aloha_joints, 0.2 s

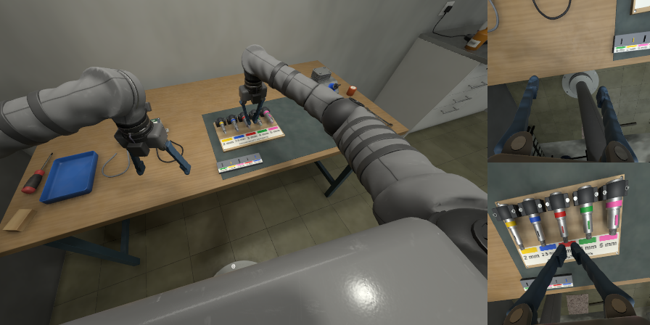R joints 72 23 -63 61 106 -120 69, 674 -210 83, 2 0 -100, 6 -100 1, 10. L joints 86 40 -83 118 129 -117 103, 440 135 161, 0 0 -100, -25 -97 0, 124. Camera 91 -19 596, 58 -15 -80, -26 -97 0
[1.509, 0.699, -1.450, 2.061, 2.253, -2.045, 1.796, 1.00, 1.255, 0.408, -1.106, 1.065, 1.857, -2.099, 1.213, 0.08]

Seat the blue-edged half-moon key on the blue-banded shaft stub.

[1.510, 0.698, -1.451, 2.061, 2.254, -2.045, 1.797, 1.00, 1.197, 0.566, -1.152, 1.423, 1.963, -2.138, 1.454, 0.08]
